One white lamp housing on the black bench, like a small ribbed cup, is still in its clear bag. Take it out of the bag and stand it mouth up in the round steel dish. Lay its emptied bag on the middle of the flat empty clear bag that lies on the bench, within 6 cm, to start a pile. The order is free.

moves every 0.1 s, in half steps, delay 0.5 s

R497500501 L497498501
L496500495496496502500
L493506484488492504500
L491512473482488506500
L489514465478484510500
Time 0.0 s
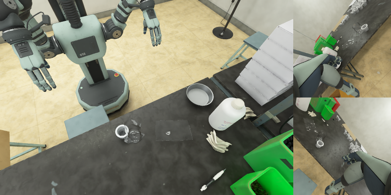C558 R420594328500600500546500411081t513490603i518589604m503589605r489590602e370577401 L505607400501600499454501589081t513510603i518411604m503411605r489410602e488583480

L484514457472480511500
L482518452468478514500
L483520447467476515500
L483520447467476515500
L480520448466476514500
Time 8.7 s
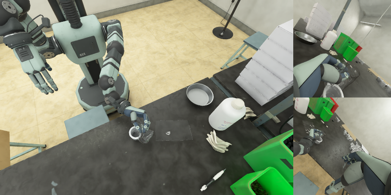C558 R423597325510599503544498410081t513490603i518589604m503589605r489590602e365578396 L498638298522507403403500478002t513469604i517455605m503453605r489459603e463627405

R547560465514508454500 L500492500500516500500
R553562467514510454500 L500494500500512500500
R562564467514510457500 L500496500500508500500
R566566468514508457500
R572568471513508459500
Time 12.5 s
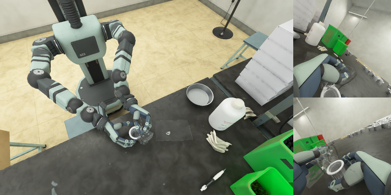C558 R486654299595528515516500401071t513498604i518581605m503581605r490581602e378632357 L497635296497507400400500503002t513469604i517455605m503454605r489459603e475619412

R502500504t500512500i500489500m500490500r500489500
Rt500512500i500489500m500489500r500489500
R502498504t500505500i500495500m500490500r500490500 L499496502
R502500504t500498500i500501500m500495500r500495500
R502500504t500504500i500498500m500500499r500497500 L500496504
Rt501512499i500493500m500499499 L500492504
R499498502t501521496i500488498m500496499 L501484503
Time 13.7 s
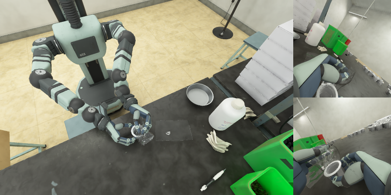C558 R487654300595528515516500401033t513518604i518563605m503564605r490562602e379633357 L497634296497507400400500503002t513469604i517455605m503454605r489459603e475618412

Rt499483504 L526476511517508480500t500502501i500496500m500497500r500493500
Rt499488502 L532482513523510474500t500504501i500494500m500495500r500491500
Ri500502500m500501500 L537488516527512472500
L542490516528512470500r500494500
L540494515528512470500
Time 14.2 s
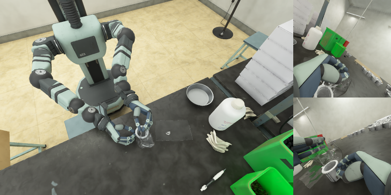C558 R487654299595528515516500401009t514533601i518552604m503556604r490561602e379633357 L499626297495512401400505506002t513469604i517455605m503454605r489459603e476614414

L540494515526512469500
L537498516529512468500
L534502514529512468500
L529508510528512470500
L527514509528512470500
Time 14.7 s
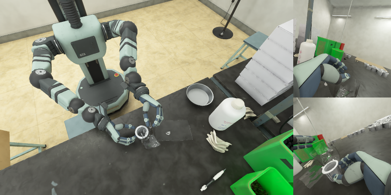C558 R487654299595528515516500401030t513518604i518561605m503561605r490561602e379633357 L508624300491537407406527519011t513472605i517449605m503449605r489449602e479609419

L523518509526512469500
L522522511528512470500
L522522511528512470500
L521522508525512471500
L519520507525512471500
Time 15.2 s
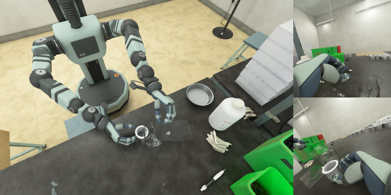C558 R487654299595528515516500401030t513518604i518561605m503561605r490561602e379633358 L518626303497562422420545540011t513473605i517449605m503449605r489448602e480609419

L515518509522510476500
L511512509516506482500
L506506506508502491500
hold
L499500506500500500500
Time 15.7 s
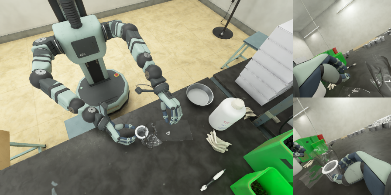C558 R487654299595528515516500401030t513518604i518561605m503561605r490561602e379633358 L525633306510580440441553561011t513473605i517449605m503449605r489448602e479615416

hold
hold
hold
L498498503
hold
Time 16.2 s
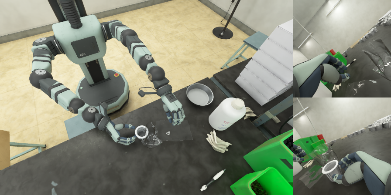C558 R487654299595528515516500401030t513518604i518561605m503561605r490561602e379633358 L528635306516584448449552568011t513473605i517449605m503449605r489448602e479617414

R496498502
hold
hold
hold
Rt500497500i500503500m500503500r500503500 L496500507498500508500t500503500i500497500m500497500r500498500
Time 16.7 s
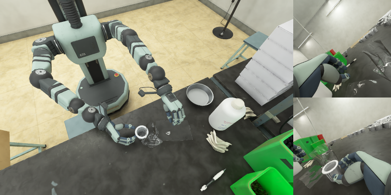C558 R487654299595528515516500401030t513518604i518561605m503561605r490561602e379633358 L528635306516584448449552568011t513473605i517449605m503449605r489448602e479618414

R496498502t500493500i500507500m500507500r500507500 L495498511494498517500t500506500i500494500m500494500r500494500
R493498503t500490500i500509500m500510500r500510500 L494498513492498525500t500509500i500491500m500491500r500491500
R493496503500502500500t500489500i500511500m500511500r500511500 L492498514490498531500t500511500i500489500m500490500r500490500
R495496504500506500500t500488500i500511500m500511500r500511500 L492498516490496536500t500512500i500489500m500489500r500489500
R496498507500512500500t500488500i500511500m500511500r500511500 L492498516489496540500t500512500i500489500m500489500r500489500
R494498510500518500500t500489500i500510500m500510500r500510500 L491500515488498542500t500512500i500489500m500489500r500489500
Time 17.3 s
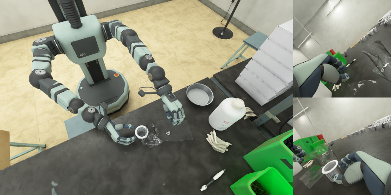C558 R487654299595528515516500401033t512517604i518562605m503562605r490562602e379633357 L528635307513584447447551568014t513474605i517447605m503447605r489447602e480616415

R493498512502526501500i500506500 L491500515487496541500t500511500i500489500m500489500r500489500
R496498514502534501500 L491500515486496543500t500511499i500489500m500489500r500489499
R501498517499538502500 L489502514488496542500t500511499i500489500m500489500r500489499
R505500519499542502500e539500517 L489506510488496542500t500511499i500492500m500489500r500491500
R506498518502542501500e553506521 L489506507487496541500i500494499r500494500
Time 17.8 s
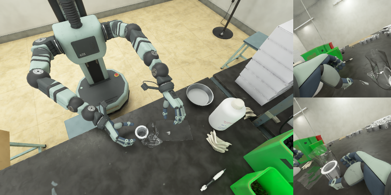C558 R486654300596528509509500400067t512500605i518579605m503579606r490580602e377631357 L526635309487578439430536562047t512490605i517431605m503431605r489430603e486613421

R511500513502538501500e563514527 L487508506487496541500r500496500
R516500508499532502500 L484508504488498542500
R518500501499526502500 L483510501488498542500
R517500499502520501500 L485510502487496541500
R518500497502512501500 L485508502489496538500
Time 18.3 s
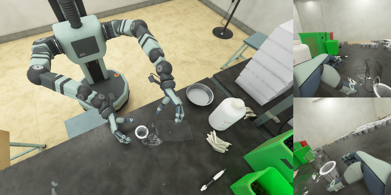C558 R485654303593529476475500403077t512495605i518584605m503584606r490584602e384628360 L522635312461560430418513556081t512508604i518414605m503414605r489414602e494613427

R518498494500506500500 L485506502489498533500
R514498492 L487504502491498527500
R509500494500502500500 L490504501495498520500
L492502502497500512500
R499496502500500500500 L495500501498500503500
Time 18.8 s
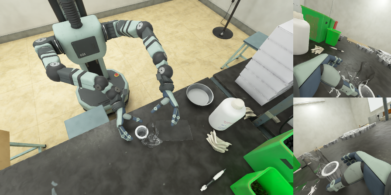C558 R490654303583530454452500412077t512495605i518584605m503584606r490584602e399632369 L518637312445531422416486553081t512509604i518413605m503412605r489411602e500618431

R496496502
hold
hold
hold
hold
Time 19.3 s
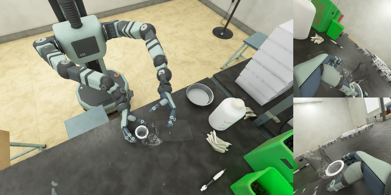C558 R494654301582531452450500414077t512495605i518584605m503584606r490584602e404634374 L516638312441515420420472553081t512509604i518413605m503412605r489411602e503621432

L495498501
R495498501 L494496499
L496496500
hold
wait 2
R499498502t500503500i500497500m500497500r500497500 L491502492t500496501i500503501m500503500r500503500
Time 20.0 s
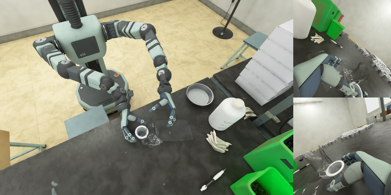C558 R494654301582531452450500414077t512495605i518584605m503584606r490584602e404634373 L516638312442515420420473553081t512509604i518413605m503412605r489411602e502621432

R501500503t500507500i500493500m500494500r500494500 L483506482t500493502i500502501m500501500r500505500
R502500501t500509500i500490500m500491500r500491500 L476512474t500482503i500508502m500504501
R502500501t500510500i500490500m500490500r500490500 L475510471t500499500i500501500m500502500r500501500
R502500501t500510500i500490500m500489500r500489500 L474512470t500495501i500501500m500502500r500501500
R501500503t500510500i500489500m500489500r500489500 L475510471t501485501i500505501m500505500
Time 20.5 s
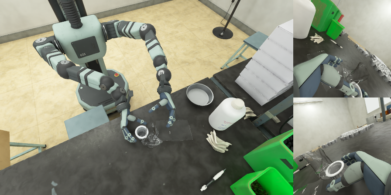C558 R494654301582531452450500414075t512495605i518583605m503583606r490584602e404634374 L516638311442515420420473553081t512509604i518413605m503412605r489412602e502622431

Rt500510500i500489500m500489500r500489500 L478510475t500505499i500495499m500501500
R496498502t500497500i500501500m500494500r500495500 L480508479t500501500i500495499m500501500
Rt500506499i500497499m500499499r500497500 L483506482t500493499i500502500m500503500r500503500
Rt501517498i500494499m500499499 L485504486t500507498i500497499m500499500r500499500
Rt501524496i499489498m500497498r500496499 Lt500503499i500497499m500501499r500501500
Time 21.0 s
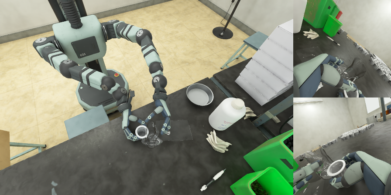C558 R495654301582531452450500413046t512509605i518568606m503568606r490568602e406635376 L509642302442516420420473553064t512496607i517422607m503416606r489416602e496626423

Rm500495498 Lt500512498i500495498m500497499r500498500
Rt501523496i500486498m500492498 Lm500498500r500499500
hold
hold
Rt500523496 L496498502t500497500i500503500m500504500r500503500
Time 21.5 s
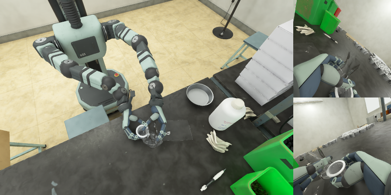C558 R495654301582531452450500414044t513510605i518566605m503566605r490563603e407635376 L506644298442515420420473553068t512498606i517418606m503418605r489417602e491629418

L495500501t500495500i500506500m500505500r500505500
Lt500495500i500506500m500505500r500505500
L496500500t500495500i500506500m500505500r500505500
Lt500495500i500506500m500505500r500505500
L495500501t500495500i500506500m500505500r500505500
L495498501t500495500i500506500m500505500r500505500
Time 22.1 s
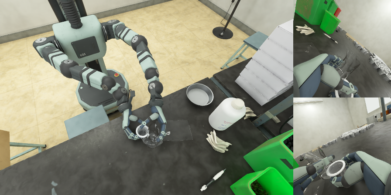C558 R495654301582531452450500414043t513510605i518566605m503565605r489562602e407635376 L506644298442515420420473553072t513503605i517418605m503418605r489418602e491629418

L496498500t500496500i500506500m500505500r500505500
Lt500496500i500505500m500505500r500505500
L495500501t500496500i500505500m500505500r500505500
L495500501t500496500i500505500m500505500r500505500
L495500501t500496500i500505500m500505500r500505500
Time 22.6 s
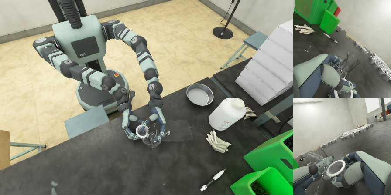C558 R495654301582531452450500414043t513510605i518566605m503565605r489562602e407635376 L506645297442515420420473553055t513495605i517428605m503426605r489426602e490630417

L495500501t500496500i500505500m500505500r500505500
Lt500496500i500504500m500505500r500505500
L495500501t500496500i500504500m500505500r500505500
Lt500496500i500504500m500505500r500505500
R491498504t499523496 L496494502t500495500i500504500m500505500r500505500
